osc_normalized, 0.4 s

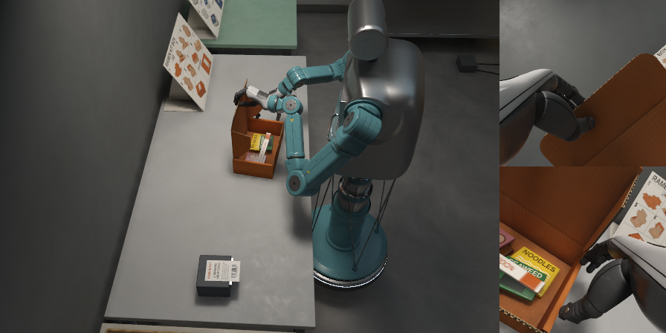R 417 -132 97, 0 21 -98, 100 1 1, 71, tips 15 5 125, 23 93 125, 4 90 125. L 498 26 300, 74 -10 -67, -67 8 -74, 0, tips 16 -38 122, 21 -54 123, 3 -51 123. Base. Camera 130 1323 1485, 16 -63 -76, -97 -23 -2

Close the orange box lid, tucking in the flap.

[0.000, 0.000, 0.000, 0.000, 0.000, 0.000, -0.41, 0.001, 0.009, 0.000, -0.003, -0.008, 0.001, 0.000, 0.000, 0.000, -0.116, -0.001, -0.183, -0.001, -0.040, 0.000, 1.00, -0.008, 0.014, 0.009, -0.005, 0.005, 0.003, 0.004, 0.020, -0.013, 0.000, 0.000, 0.000]
